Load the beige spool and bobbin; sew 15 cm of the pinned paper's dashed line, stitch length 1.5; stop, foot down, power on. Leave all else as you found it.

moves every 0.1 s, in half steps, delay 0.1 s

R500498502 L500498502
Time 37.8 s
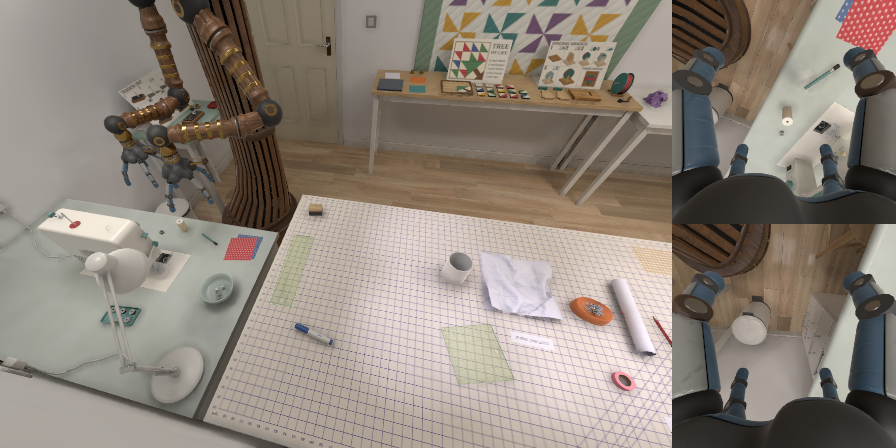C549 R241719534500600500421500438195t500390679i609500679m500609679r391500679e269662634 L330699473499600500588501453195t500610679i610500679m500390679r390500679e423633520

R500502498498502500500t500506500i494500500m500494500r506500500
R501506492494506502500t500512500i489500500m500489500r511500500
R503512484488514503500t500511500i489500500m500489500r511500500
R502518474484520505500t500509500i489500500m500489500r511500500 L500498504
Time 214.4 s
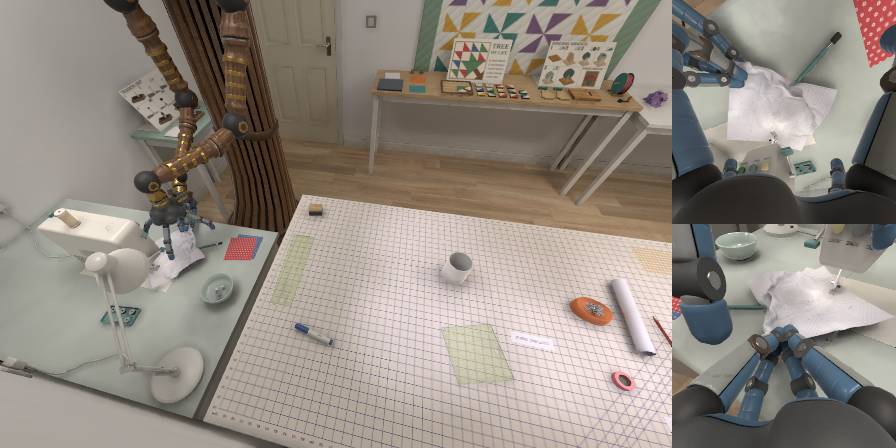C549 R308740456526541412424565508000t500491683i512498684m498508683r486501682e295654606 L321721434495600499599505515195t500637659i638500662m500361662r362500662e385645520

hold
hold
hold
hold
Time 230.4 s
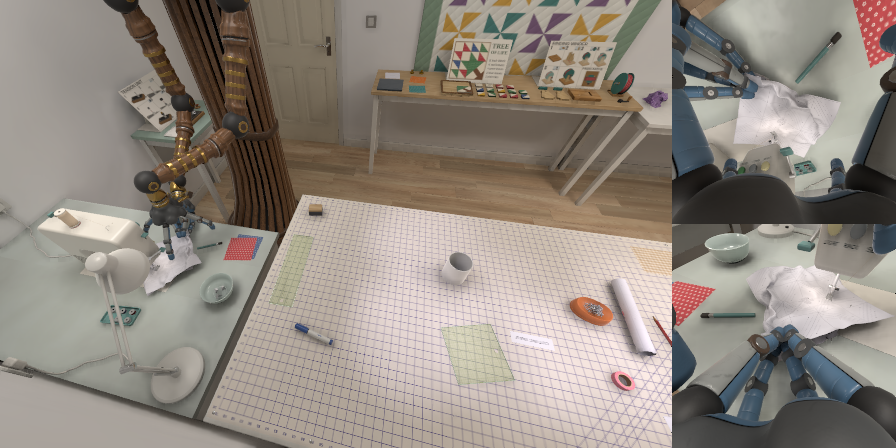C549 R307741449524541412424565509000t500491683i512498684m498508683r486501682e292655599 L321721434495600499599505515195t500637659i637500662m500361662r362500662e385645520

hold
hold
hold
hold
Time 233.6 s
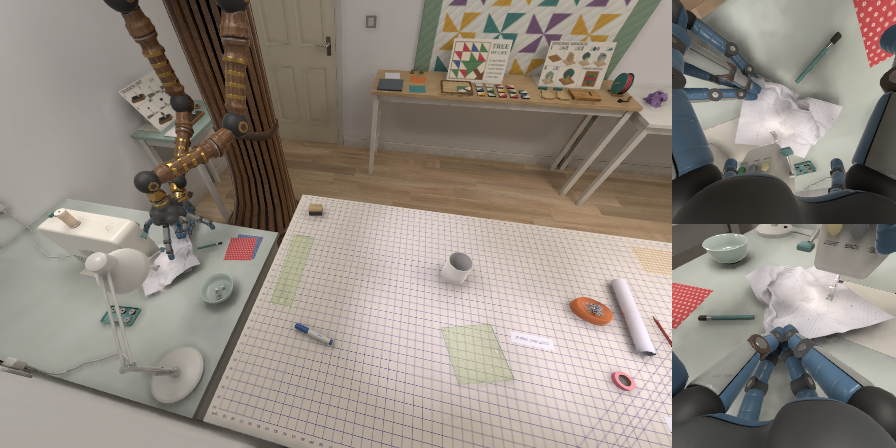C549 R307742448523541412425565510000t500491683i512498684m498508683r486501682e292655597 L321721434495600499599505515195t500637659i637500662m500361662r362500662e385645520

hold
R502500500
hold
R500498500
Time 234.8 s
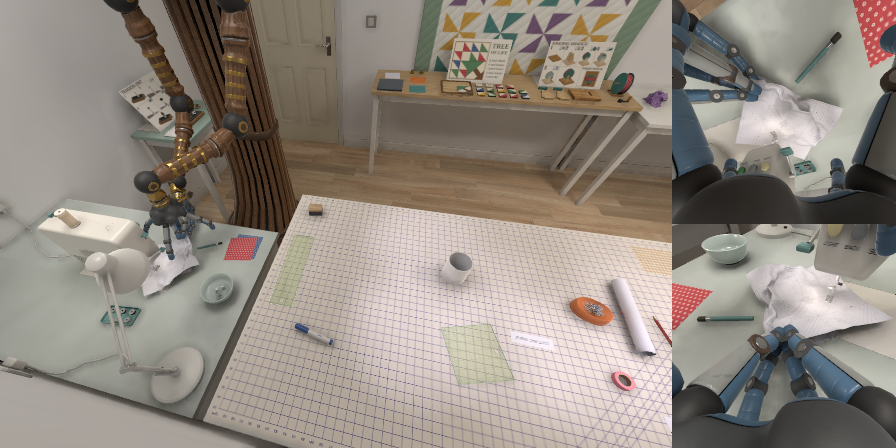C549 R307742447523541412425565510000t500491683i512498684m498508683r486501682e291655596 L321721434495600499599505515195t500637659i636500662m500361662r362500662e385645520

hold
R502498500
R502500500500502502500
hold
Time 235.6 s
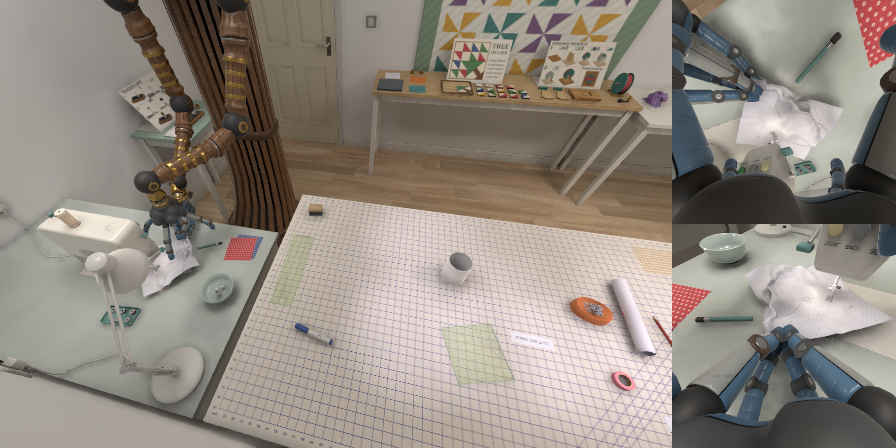C549 R307742446522541411424564511000t500491683i512498684m498508683r486501682e291655596 L321721434495600499599505515195t500637659i637500662m500361662r362500662e385645520

R502498498 Li502499499
R502500498500502500500
hold
hold
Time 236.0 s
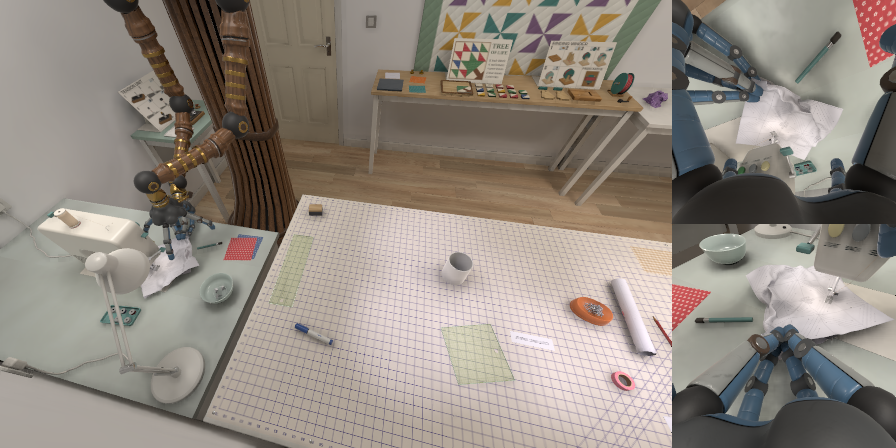C549 R307742446522541411424565511000t500491683i512498684m498508683r486501682e291655595 L321721434495600499599505515195t500637659i638500662m500361662r362500662e385645520

Li502499498
hold
R500498500500500500500
hold
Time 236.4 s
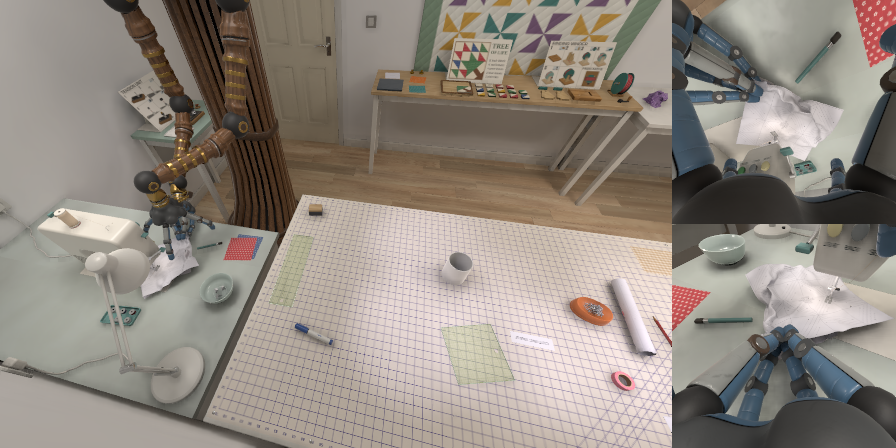C549 R307742446522540411424565511000t500491683i512498684m498508683r486501682e291655595 L321721434495600499599505515195t500637659i638500662m500361662r362500662e385645520

R502500502
R502500502
hold
Li501500498
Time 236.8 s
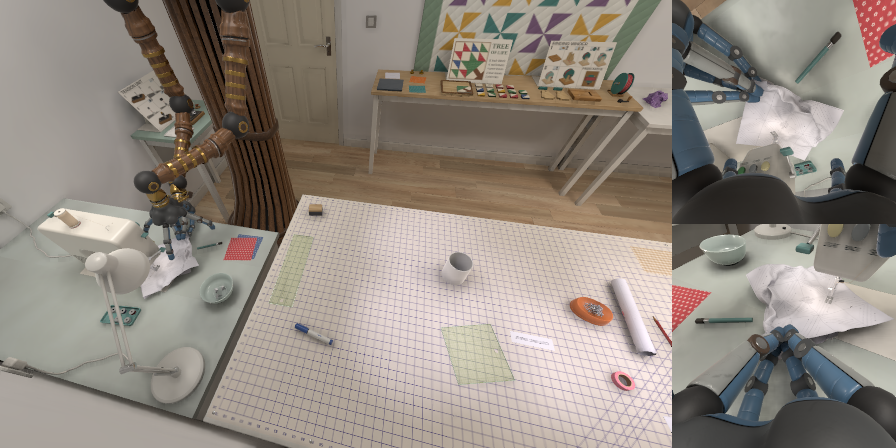C549 R307742446522540411425565510000t500491683i512499684m498508683r486501682e291655595 L321721434495600499599505515195t500637659i638500662m500361662r362500662e385645520

hold
Li502500498
hold
hold
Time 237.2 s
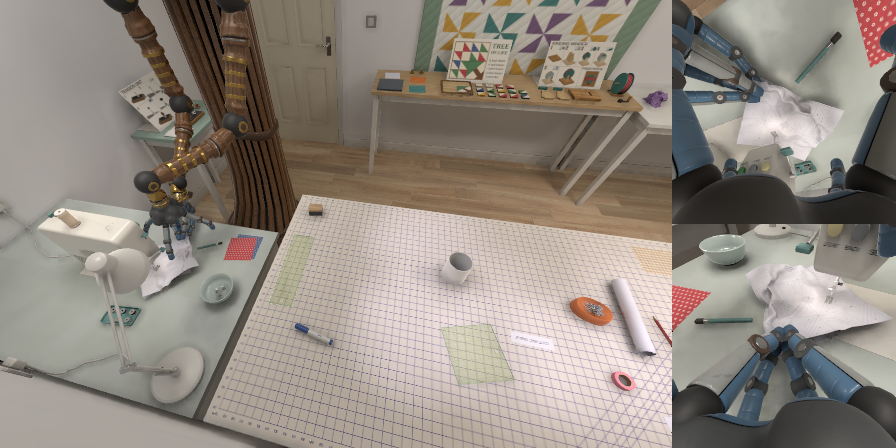C549 R307742446522540411425565511000t500491683i512498684m498508683r486501682e291655595 L321721434495600499599505515195t500637659i636500663m500361662r362500662e385645520

Li505499497
Li505499496
R502498502
hold
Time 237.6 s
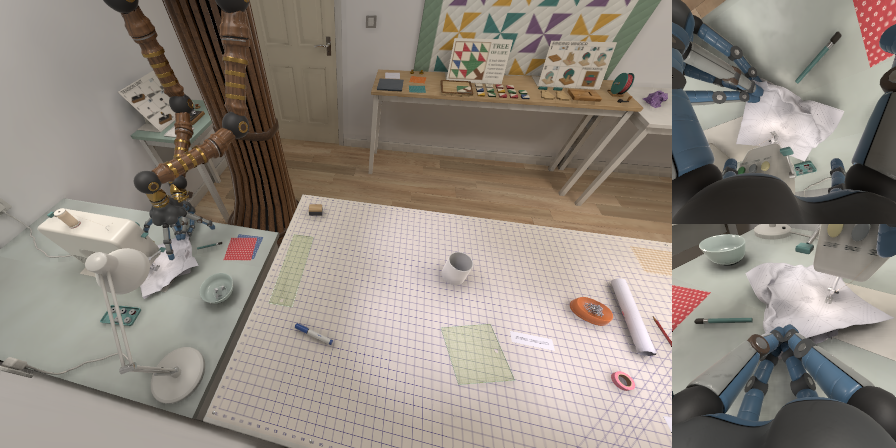C549 R307742446522540411425565511000t500491683i512499684m498508683r486501682e291655595 L321721434495600499599505515195t500637659i638500662m500361662r362500662e385645520

hold
Li505499496
hold
hold
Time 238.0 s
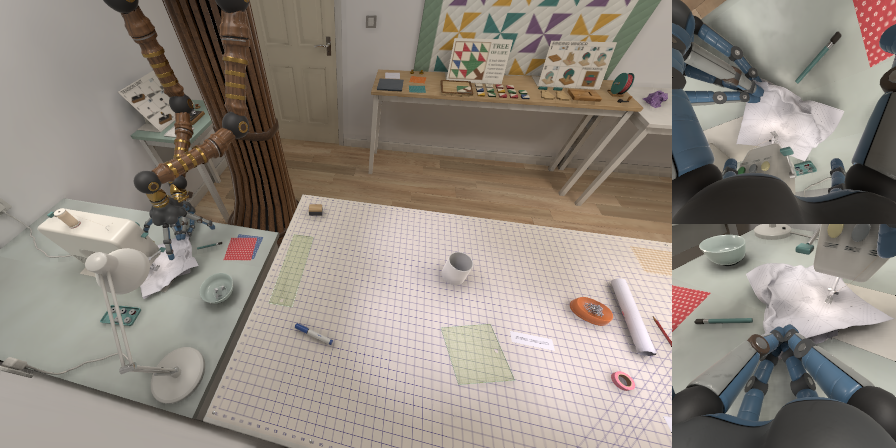C549 R307742446522540411425565511000t500491683i512499684m498508683r486501682e291655595 L321721434495600499599505515195t500637659i637500662m500361662r362500662e385645520

Li505499496
hold
Li506499496
R502500502
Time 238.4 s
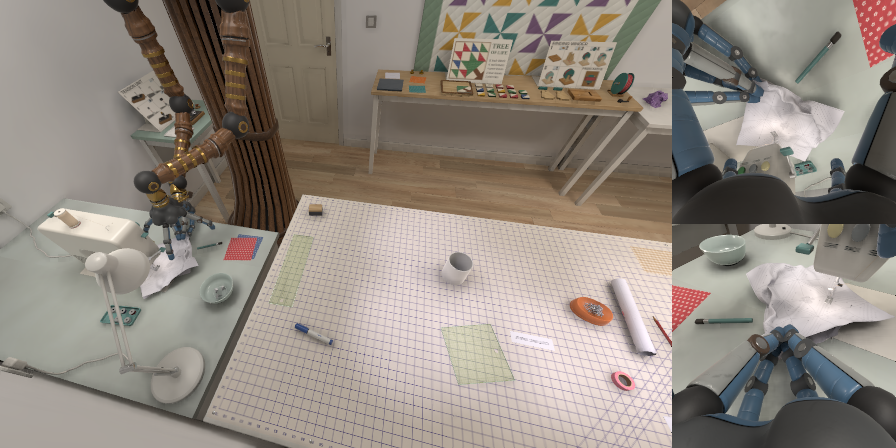C549 R307742446522540411425565511000t500491683i512499684m498508683r486501682e291655595 L321721434495600499599505515195t500637659i637500662m500361662r362500662e385645520

hold
hold
R500498502 Li502499498
R498498502
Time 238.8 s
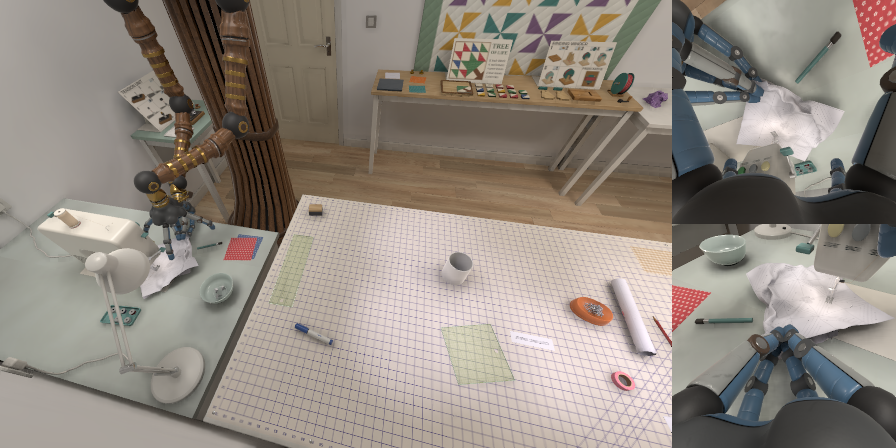C549 R307742446522540411425565510000t500491683i512499684m498508683r486501682e291655595 L321721434495600499599505514195t500637659i641500660m500361662r362500662e385645520

R498500502 Li501499499
R496500502500498500500 Li501499499
R496498502 Li500500499
R496498500500498502500 Li499501500
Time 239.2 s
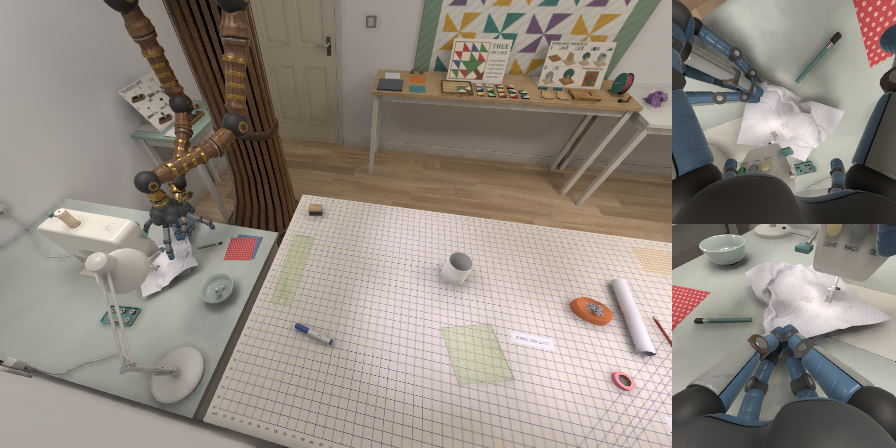C549 R307742446523540411425565510000t500491683i512498684m498508683r486501682e291655595 L321721434495600499599505515195t500637659i640499660m500361662r362500662e385645520

R496498500 Li499501501
R496498502500498500500
hold
R498500500500498500500
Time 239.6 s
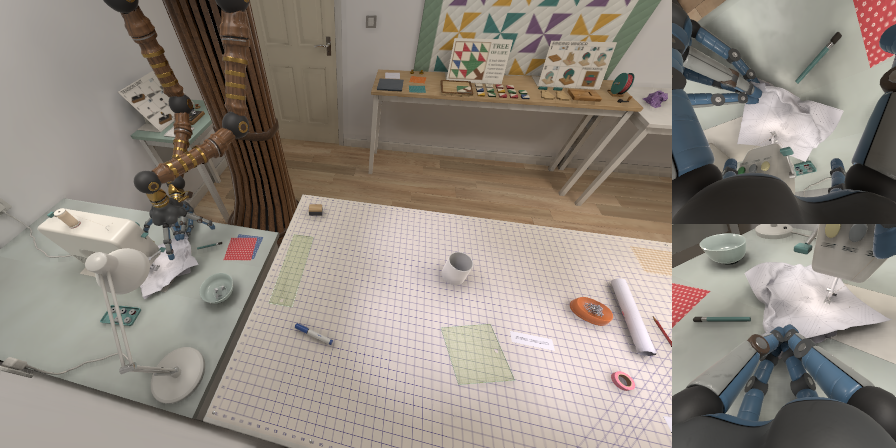C549 R306742446524540412424564509000t500491683i512498684m498508683r486501682e291655595 L321721434495600499599505515195t500637659i639500661m500361662r362500662e385645520

R498500500
hold
R500498502
hold
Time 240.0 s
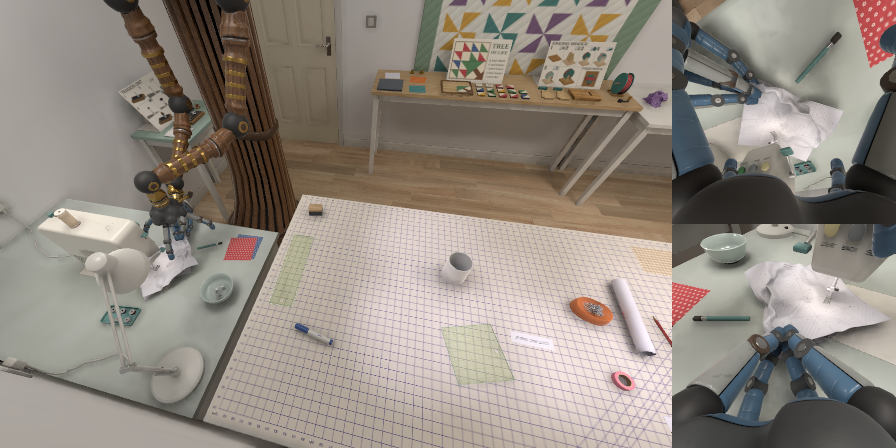C549 R305742445525540412424565508000t500491683i512498684m498508683r486501682e290656594 L321721434495600499599505515195t500637659i638500662m500361662r362500662e385645520

hold
hold
hold
hold
